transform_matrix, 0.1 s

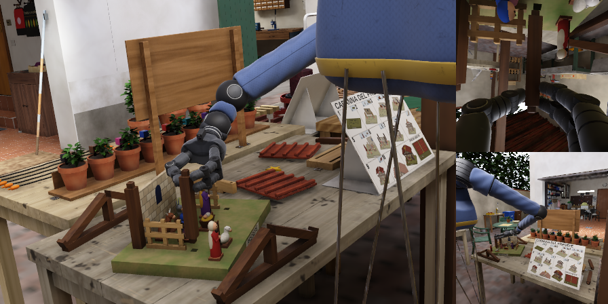R 540 159 195, -52 82 -24, -84 -54 1, 17, tips 0 -20 176, 15 20 178, -15 20 178. Base. Camera -355 817 554, 73 -64 -26, -67 -73 -9
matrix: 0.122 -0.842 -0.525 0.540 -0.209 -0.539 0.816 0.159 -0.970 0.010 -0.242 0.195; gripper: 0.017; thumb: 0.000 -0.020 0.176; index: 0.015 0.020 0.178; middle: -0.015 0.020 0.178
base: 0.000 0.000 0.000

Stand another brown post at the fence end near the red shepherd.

matrix: 0.121 -0.842 -0.525 0.539 -0.208 -0.539 0.816 0.160 -0.970 0.010 -0.241 0.191; gripper: 0.002; thumb: 0.000 0.008 0.161; index: 0.015 -0.003 0.168; middle: -0.015 -0.004 0.168
